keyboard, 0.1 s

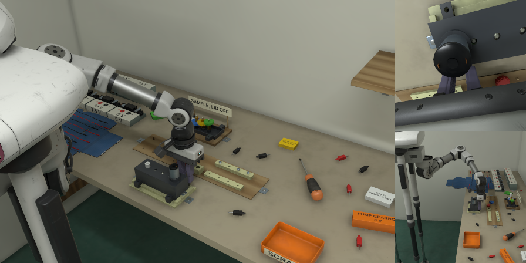R -85 851 1059, -1 100 -2, -80 1 60, 18. Camera 892, -3 55 84, 100 6 0

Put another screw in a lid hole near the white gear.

> d1 r9 w1
